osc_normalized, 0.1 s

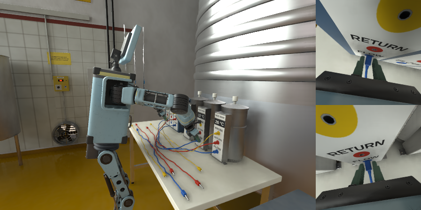R 597 -180 68, 56 0 -83, 0 -100 0, 24. L 598 429 68, 56 1 -83, 1 -100 -1, 24. Base. Camera -92 -1095 546, 35 92 -18, 93 -36 1

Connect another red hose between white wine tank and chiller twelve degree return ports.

[-0.050, -0.013, 0.059, -0.002, -0.006, -0.013, 0.56, -0.039, -0.002, 0.051, -0.001, -0.005, 0.028, 0.56, 0.000, 0.000, 0.000]
